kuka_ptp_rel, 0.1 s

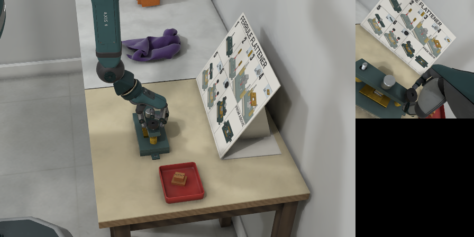R joints 3 70 110 -37 0, 542 -9 102, 0 0 -100, 100 -5 0, 23, tips 15 20 124, 15 72 125, 7 44 64. Torso joints 899. Base. Camera 469 -1228 1129, 9 77 -64, 99 -10 2

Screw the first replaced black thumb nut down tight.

PTP_REL {A1 -0.02, A2 -0.16, A3 0.37, A4 -0.21, A5 0.01}
GRIP(30.5)
SET_thumb({thumb_x -0.1, thumb_y 1.1, thumb_z 0.0})
SET_index({index_x 0.0, index_y -1.0, index_z 0.0})
SET_middle({middle_x -1.0, middle_y 0.6, middle_z 2.2})
